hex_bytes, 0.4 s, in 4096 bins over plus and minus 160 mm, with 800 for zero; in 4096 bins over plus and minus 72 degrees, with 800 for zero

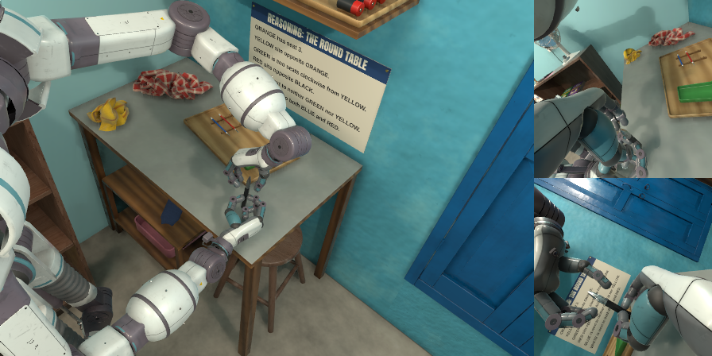R 17 1014 891, -6 -16 99, 100 2 6, 0, tips 27 43 134, 27 68 136, 8 56 79. L 19 945 883, 0 100 -1, 93 0 -37, 40, tips 21 -28 154, 34 -88 154, 9 -88 155. Base. Camera 1110, 6 72 69, 100 -8 0

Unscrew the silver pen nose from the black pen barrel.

80082D80F81382378DFFE80080080080080080080080080082581B7FA800800800AAB800800800800800800800800800800800800
